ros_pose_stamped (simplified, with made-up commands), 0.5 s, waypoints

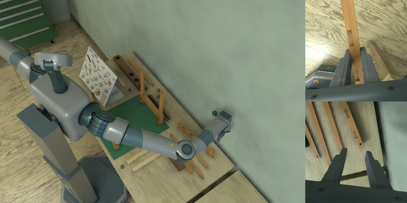R 599 -652 971, 0 0 -100, 77 -63 0, 42. L 228 800 843, 0 0 -100, 95 30 0, 20. Base. Camera -289 -832 2448, 47 37 -80, 64 -77 2
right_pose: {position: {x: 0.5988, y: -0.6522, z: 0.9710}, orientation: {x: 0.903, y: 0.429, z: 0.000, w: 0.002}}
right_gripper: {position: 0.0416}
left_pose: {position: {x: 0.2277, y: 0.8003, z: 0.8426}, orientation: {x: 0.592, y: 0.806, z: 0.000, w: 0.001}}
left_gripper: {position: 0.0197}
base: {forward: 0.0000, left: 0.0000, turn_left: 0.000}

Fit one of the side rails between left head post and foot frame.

right_pose: {position: {x: 0.5979, y: -0.5964, z: 0.9567}, orientation: {x: 0.989, y: 0.146, z: 0.001, w: 0.004}}
left_pose: {position: {x: 0.2617, y: 0.7746, z: 1.0410}, orientation: {x: 0.619, y: 0.785, z: 0.000, w: 0.003}}
left_gripper: {position: 0.0008}
